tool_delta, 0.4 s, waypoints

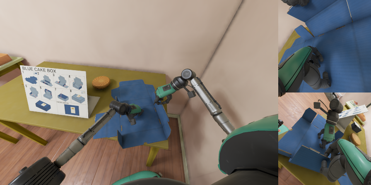R 137 469 378, 1 100 1, -100 1 -6, 0, tips 16 34 107, 20 49 107, 7 44 64, -9 41 57, -21 41 52. L -9 596 359, -1 100 0, -77 0 -64, 19, tips 15 -22 105, 17 -70 105, 6 -44 73, -10 -41 65, -21 -39 59. Base. Head -18 42. Camera 592, 1 70 71, 100 -2 0

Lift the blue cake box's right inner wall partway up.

R503522502503500501500t503515489i505481483m500501498r499502499l500500500 L502502511499501500503t502501502i499499502m500500500r500500499l500500500 B500500500 E502500
